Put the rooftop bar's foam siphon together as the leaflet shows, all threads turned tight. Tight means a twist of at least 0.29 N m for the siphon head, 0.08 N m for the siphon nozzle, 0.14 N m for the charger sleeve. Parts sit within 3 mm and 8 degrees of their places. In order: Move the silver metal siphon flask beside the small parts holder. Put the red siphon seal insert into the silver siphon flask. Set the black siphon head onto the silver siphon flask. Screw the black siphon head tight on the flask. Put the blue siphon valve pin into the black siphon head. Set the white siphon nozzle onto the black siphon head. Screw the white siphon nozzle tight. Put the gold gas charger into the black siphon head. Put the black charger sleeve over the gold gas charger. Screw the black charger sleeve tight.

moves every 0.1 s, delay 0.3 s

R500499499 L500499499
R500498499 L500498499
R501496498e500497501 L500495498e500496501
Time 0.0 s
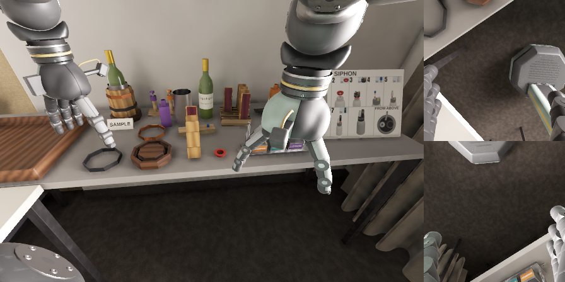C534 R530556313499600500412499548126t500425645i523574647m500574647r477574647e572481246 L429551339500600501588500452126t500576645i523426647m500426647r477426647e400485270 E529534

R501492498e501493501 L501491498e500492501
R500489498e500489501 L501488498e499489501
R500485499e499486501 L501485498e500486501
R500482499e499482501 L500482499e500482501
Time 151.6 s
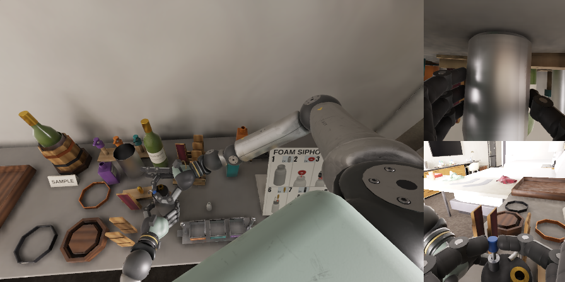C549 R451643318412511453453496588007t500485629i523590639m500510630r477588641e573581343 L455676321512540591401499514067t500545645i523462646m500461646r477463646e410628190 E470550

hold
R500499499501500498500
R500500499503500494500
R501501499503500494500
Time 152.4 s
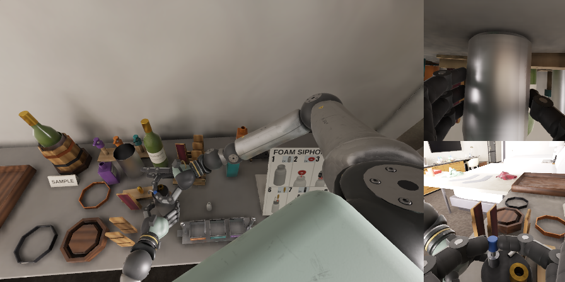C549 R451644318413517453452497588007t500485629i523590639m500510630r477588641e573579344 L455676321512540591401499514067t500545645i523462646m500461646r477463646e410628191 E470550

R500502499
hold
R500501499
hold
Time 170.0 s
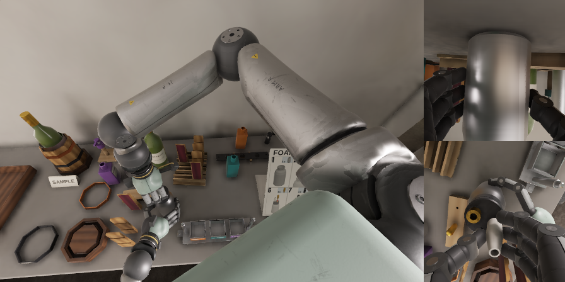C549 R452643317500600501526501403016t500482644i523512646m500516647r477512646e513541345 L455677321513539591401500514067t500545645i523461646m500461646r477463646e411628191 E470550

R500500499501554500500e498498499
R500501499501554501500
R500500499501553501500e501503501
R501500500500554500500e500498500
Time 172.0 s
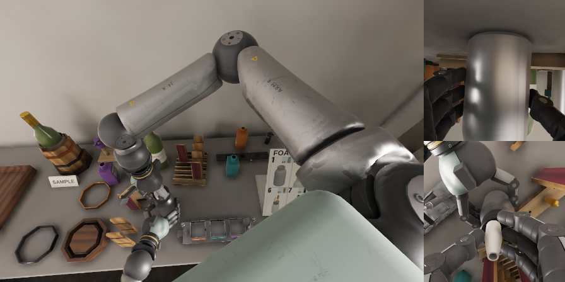C549 R452644317500600500407500537020t500479645i523513646m500517647r477514646e513541344 L455677321512540591401499514067t500545645i523461646m500461646r477463646e411628191 E470550

R501500500500447499500i500504500r500504500
R501500500500446500500t500501500i500502500e494487494
R501499500500446500500
R501499500499446500500
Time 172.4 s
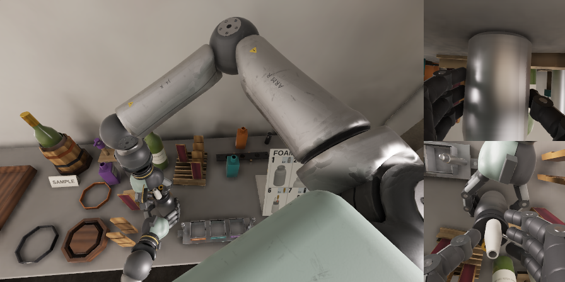C549 R452644317500600500409500459031t500474645i523522646m500523647r477522646e511536343 L455677321512540591401499514067t500545645i523461646m500461646r477463646e411628191 E470550

R501500500499446499500e494486493
R500500500500446500500
R500499499500446500500
R501499499500446500500e493485491
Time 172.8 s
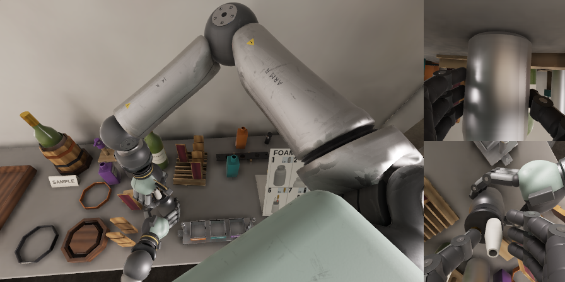C549 R452644317500600500467500405031t500475645i523523646m500523647r477523646e509529340 L455677321512540591401499514067t500545645i523461646m500461646r477463646e411628191 E470550

R501499500500446500500
R501499499500446499500
R501500499500447499500e496496496
R500500499499447500500
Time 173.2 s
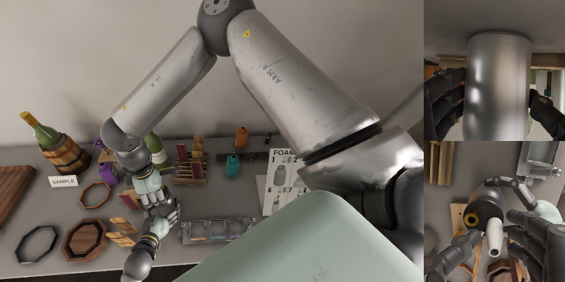C549 R452644317500600501547501412031t500475645i523523646m500523647r477523646e506522336 L455677321512540591401499514067t500545645i523461646m500461646r477463646e411628191 E470550

R501499500499446500500e500500500
R501499500500446500500
R501500499500446500500e500502501
R501499499500446500500e500502501
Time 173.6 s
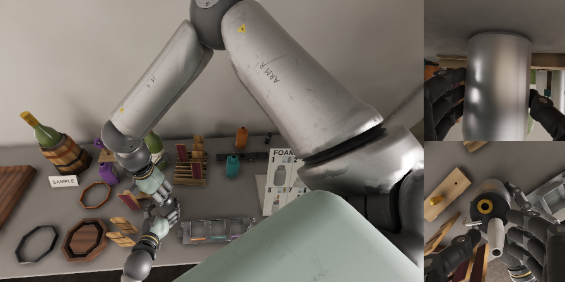C549 R452644317500600500596500474031t500475645i523523646m500523647r477523646e505520334 L455677321512540591401499514067t500545645i523461646m500461646r477463646e411628191 E470550

R502500499500446499500e501503502
R502499499500446499500
R501500499499446500500e500500500
R501499499499446500500e500500500
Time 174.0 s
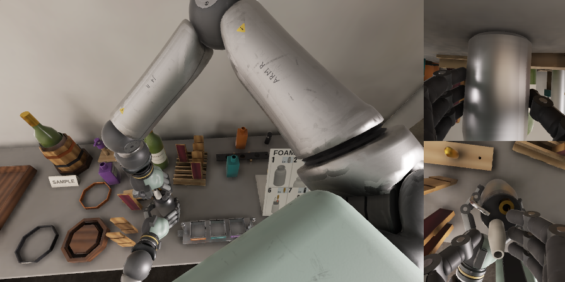C549 R452645317500600501585500552031t500475645i523523646m500523647r477523646e504521334 L455677321512540591401499514067t500545645i523461646m500461646r477463646e411628191 E470550

R502500499500448500500t500502500i500499500m500498500r500499500e500502501
R502499500500454500500t500505500i500495500m500495500r500496500
R502500499500464500500m500495500
R501500499500477500500t500505500i500495500m500495500r500496500
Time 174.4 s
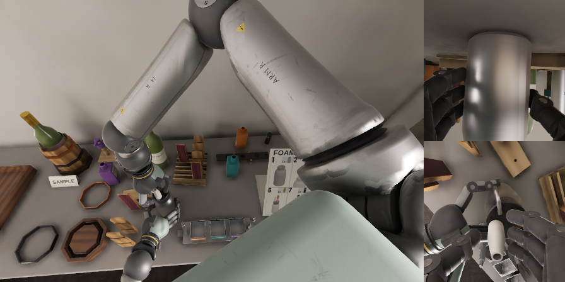C549 R452645317500600500520500598031t500475645i523523646m500523647r477523646e504520334 L455677321512540591401499514067t500545645i523461646m500461646r477463646e411628191 E470550

R501499499500488500500t500505500i500495500m500495500r500496500
R501499500t500505500i500496500m500495500r500496500
R501499500500499500500m500499499r500496500
Rt500502499i500500499m500498499r500501500
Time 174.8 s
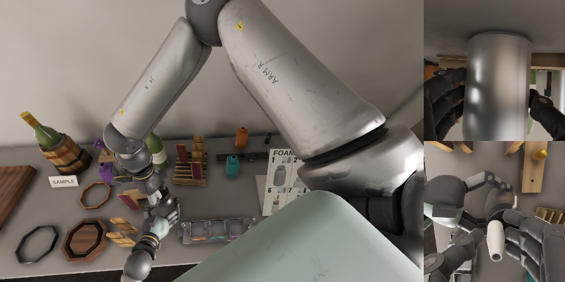C549 R452645317500600501474499597021t500480645i523518646m500519647r477519646e503518333 L455677321512540591401499514067t500545645i523461646m500461646r477463646e411628191 E470550

Rt500504498i500499499m500496498r500500499
R501500499500501500500t500507497i500498499m500495498r500499499
R501500500500505500500
R501499500500511500500i500498500m500494499r500498500
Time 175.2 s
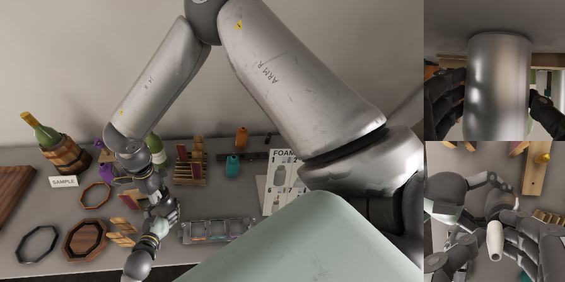C549 R452645317500600500471499596018t500482645i523515646m500518647r477517646e503518332 L455677321512540591401499514067t500545645i523461646m500461646r477463646e411628191 E470550

R501499500500521500500
R501499501500531500500
R501500501500544500500i500499500
R501500501501554500500
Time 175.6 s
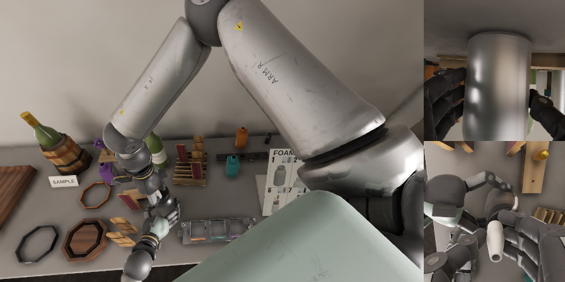C549 R452645317500600500483500599016t500483644i523513645m500518647r477515645e504520334 L455677321512540591401499514067t500545645i523461646m500461646r477463646e411628191 E470550

R502500501501557500500m500494498r500499500
R502499500500558501500
R502499500500558501500
R502500500501558500500e504515506
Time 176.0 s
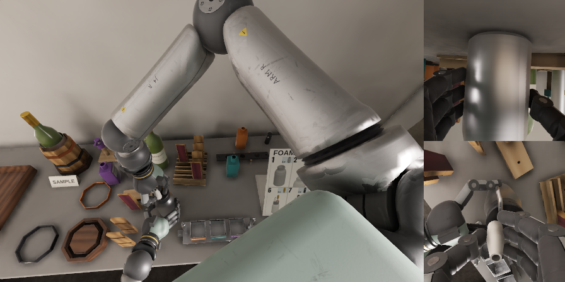C549 R452645317500600500551500586016t500483644i523512645m500517647r477515646e507526338 L455677321512540591401499514067t500545645i523461646m500461646r477463646e411628191 E470550

R502500499501559500500
R502499498501559500500
R501500499500558500500
R501500499500558500500e505513505
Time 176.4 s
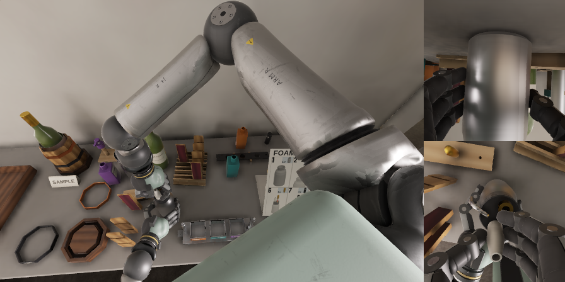C549 R452645317500600500599500515016t500483644i523512645m500517647r477514645e510533341 L455677321512540591401499514067t500545645i523461646m500461646r477463646e411628190 E470550

R501499499501558500500
R501500498501558500500
R501500498501558501500
R501499499501558501500e500503500
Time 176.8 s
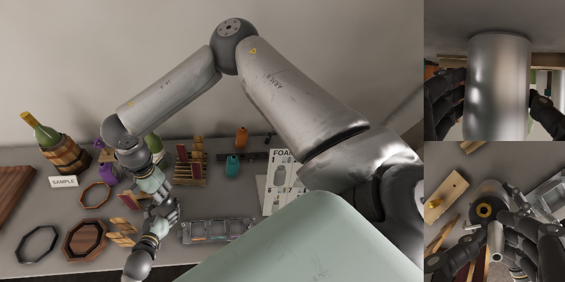C549 R453645317501600500574499433016t500484644i523512645m500518647r477514645e512539344 L455677321512539591401499514067t500545645i523461646m500461646r477463646e411628190 E470550

R501500499501559500500e498498499
R500500498501559500500e498498499
R500499498500559501500e499501499
R500499498500558501500e499503499
